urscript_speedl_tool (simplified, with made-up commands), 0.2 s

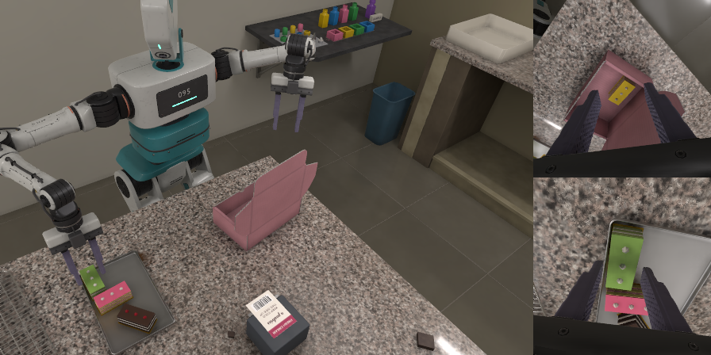R -420 985 666, 15 97 -21, 80 0 61, 52. L 112 782 1119, -5 97 -24, 100 5 -3, 60. Base. Camera 1044, 4 67 74, 100 -6 0

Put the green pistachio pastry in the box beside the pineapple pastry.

right: speedl(in_tool([0.025, -0.002, 0.088, 0.00, 0.00, 0.00]), a=5)
right: rq_move(151)
left: speedl(in_tool([0.000, 0.000, 0.000, 0.00, 0.00, 0.00]), a=5)
left: rq_move(136)
set_base([0.000, 0.000, 0.00])
